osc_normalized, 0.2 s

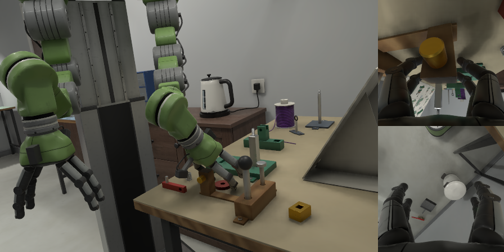R 461 -316 79, 0 0 -100, 57 82 0, 126, tips 18 -74 147, 18 74 147, -18 74 147, -18 -74 147. L 516 66 26, -4 59 -81, -100 -6 0, 61, tips 18 39 147, 18 -38 146, -18 -39 147, -18 39 147. Base. Camera 1053 -365 322, -82 52 -22, 55 82 -12

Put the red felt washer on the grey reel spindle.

[0.000, 0.000, 0.000, 0.000, 0.000, 0.000, -1.00, 0.000, 0.000, 0.000, 0.000, 0.000, 0.000, 0.000, 0.000, 0.000, 0.000, 0.000, 0.000, 0.000, -0.001, -0.001, 0.006, 0.000, 0.002, 0.02, 0.000, 0.000, 0.000, 0.000, 0.000, 0.000, 0.000, 0.000, 0.000, 0.000, 0.000, 0.000, 0.000, 0.000, 0.000]
